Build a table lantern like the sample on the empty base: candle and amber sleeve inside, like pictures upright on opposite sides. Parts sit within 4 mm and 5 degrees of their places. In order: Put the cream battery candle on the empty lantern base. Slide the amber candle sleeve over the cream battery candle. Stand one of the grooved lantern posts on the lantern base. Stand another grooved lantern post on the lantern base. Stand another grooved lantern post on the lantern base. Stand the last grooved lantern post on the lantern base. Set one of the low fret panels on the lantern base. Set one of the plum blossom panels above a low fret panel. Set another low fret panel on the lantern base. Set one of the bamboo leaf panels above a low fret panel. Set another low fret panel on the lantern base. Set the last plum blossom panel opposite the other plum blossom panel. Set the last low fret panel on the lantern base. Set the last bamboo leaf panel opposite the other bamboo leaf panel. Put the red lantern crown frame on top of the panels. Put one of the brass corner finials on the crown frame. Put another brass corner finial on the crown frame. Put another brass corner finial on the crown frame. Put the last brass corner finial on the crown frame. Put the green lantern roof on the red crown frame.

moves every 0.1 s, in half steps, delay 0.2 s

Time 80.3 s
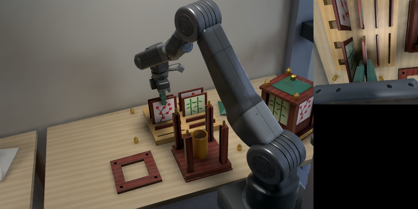C534 R487692537500600500525500403005e522580468

hold
hold
R509478484
R520456470
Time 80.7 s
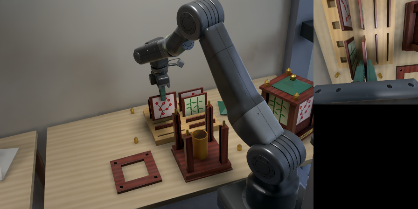C534 R487689537500600500525500403005e522579467

R531436453
R539428442
R544424435
R545424434
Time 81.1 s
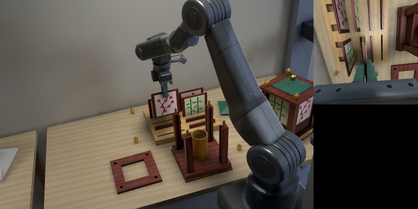C534 R491679529500600500525500403005e530570457

R545426434
R546426432
R546428432498498499500
R545428431
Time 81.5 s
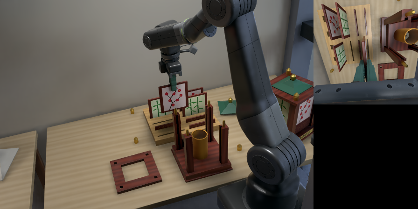C534 R501663516500600501525501403005e543560441

R543432433
R543440437
R536460449
R525484464
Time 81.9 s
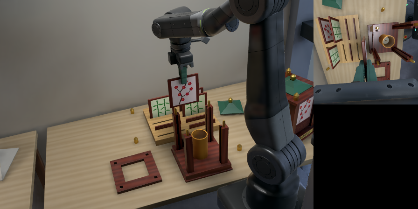C534 R511648501500600501526500403005e556555425

R512510481
R505526494
R500530500
R500526500
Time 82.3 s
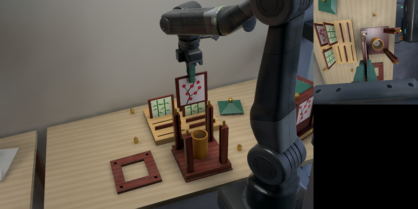C534 R515647495500600500526500403005e559555421

R501520498
R501514498
hold
R500502500
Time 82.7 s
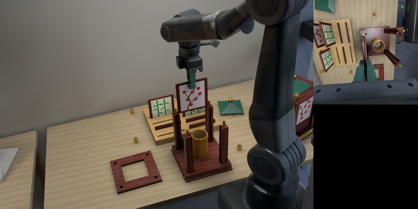C534 R515652495500600500526500403005e558555422

hold
hold
R503520500
R503542500
R500564500
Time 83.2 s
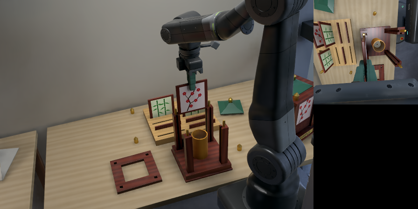C534 R515653495500600500526500403005e557555423

R500578500
R500582500
R500578500
R501564498
